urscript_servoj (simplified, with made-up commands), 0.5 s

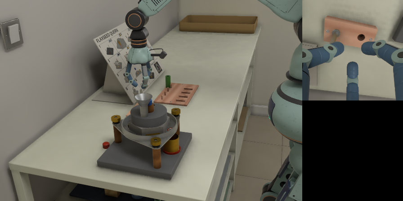R joints -7 44 81 0 50 -65, 583 74 144, 0 1 -100, 30 95 1, 29, tips 0 -23 146, 20 11 146, -19 11 146. Torso joints 318. Base. Camera 87 1248 647, 33 -85 -41, -94 -34 -5
servoj([-0.1229, 0.7691, 1.4214, -0.0028, 0.8748, -1.1414])
rq_move(203)
set_thumb([0.000, -0.023, 0.146])
set_index([0.020, 0.011, 0.146])
set_middle([-0.019, 0.011, 0.146])
set_torso([0.318])
set_base([0.000, 0.000, 0.0000])

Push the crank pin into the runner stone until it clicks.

servoj([-0.0646, 0.8295, 1.3475, -0.0136, 0.8894, -1.2202])
rq_move(202)
set_thumb([0.000, -0.023, 0.147])
set_index([0.021, 0.012, 0.146])
set_middle([-0.020, 0.012, 0.147])
